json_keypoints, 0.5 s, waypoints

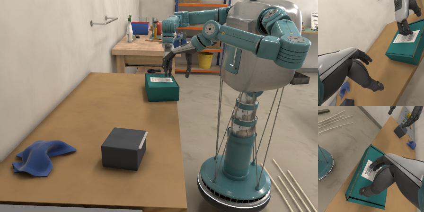R 463 -15 968, -8 -29 -95, 25 92 -30, 73, tips 15 3 124, 22 91 125, 4 91 125. L 479 264 1038, 18 -4 -98, -86 48 -18, 79, tips 15 0 125, 21 -94 126, 4 -94 125. Base. Camera 692 1296 1331, -12 -91 -40, -99 12 2
{"right": {"points": [472.0, 20.1, 1082.1, 451.2, -57.7, 981.8, 473.9, 27.6, 953.7], "thumb": [15.0, 3.1, 124.1], "index": [21.6, 90.6, 125.4], "middle": [3.8, 90.7, 125.3]}, "left": {"points": [457.9, 269.6, 1155.9, 437.0, 288.2, 1029.3, 521.6, 240.7, 1046.7], "thumb": [15.1, -0.1, 124.7], "index": [20.8, -93.7, 125.6], "middle": [4.0, -93.6, 125.5]}, "base": [0.0, 0.0, 0.000]}

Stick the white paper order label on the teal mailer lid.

{"right": {"points": [475.9, -72.3, 1130.4, 442.0, -138.4, 1023.1, 491.8, -51.5, 1002.6], "thumb": [14.9, -2.7, 124.2], "index": [20.9, 96.6, 125.5], "middle": [3.8, 96.5, 125.2]}, "left": {"points": [477.0, 289.7, 1161.2, 429.1, 323.2, 1041.4, 524.4, 257.1, 1041.0], "thumb": [15.0, 11.9, 123.2], "index": [21.0, -105.1, 124.5], "middle": [4.3, -106.0, 125.5]}, "base": [0.0, 0.2, 0.000]}
